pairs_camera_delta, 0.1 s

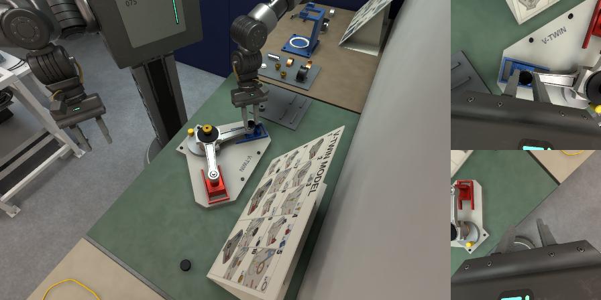R -345 -20 652, 22 83 52, -88 40 -26, 44. L 89 -99 839, 12 83 55, -96 24 -15, 27. Base. Camera 705, -3 -59 -81

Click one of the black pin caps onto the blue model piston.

R: position x=+0 y=+0 z=+0 | L: position x=+1 y=+3 z=+4 rotation rx=+0.0 ry=-0.3 rz=+0.2 grip=-27 | base forward=+0 left=+0 turn_left=+0.0
